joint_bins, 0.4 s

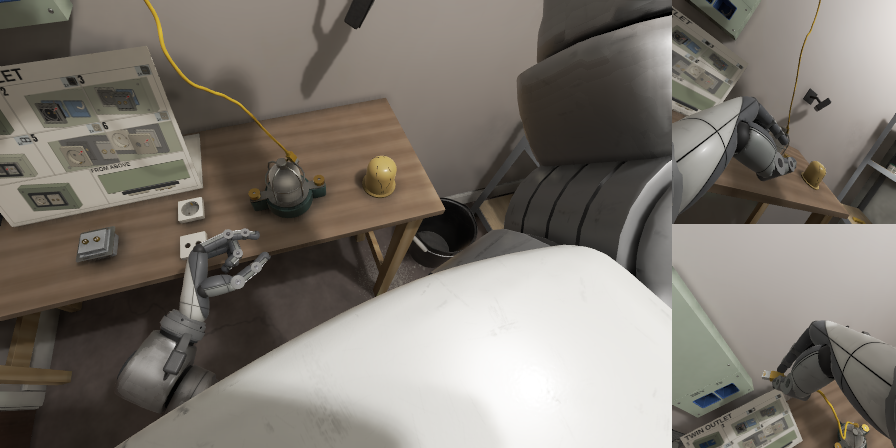R joints 124 47 -72 92 -107 97 -40, 618 8 1387, 58 43 -69, 58 -81 -1, 2, tips 16 36 134, 18 60 136, 7 49 67, -11 46 60. L joints -10 30 -51 132 -4 -8 82, 367 -29 933, 3 -99 -17, -94 3 -34, 12, tips 15 -31 134, 17 -70 135, 7 -47 80, -11 -44 71. Torso joints 716. Base. Head -31 60. Camera 111 -33 1398, 42 -25 -87, -51 -86 0

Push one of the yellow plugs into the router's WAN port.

155 116 113 139 151 140 161 0 127 124 130 127 132 130 128 128 128 128 129 128 128 128 128 128 128 128 128 30 128 128 128 128 128 128 128 128 128 128 128 128 128 128 128 128 128 128
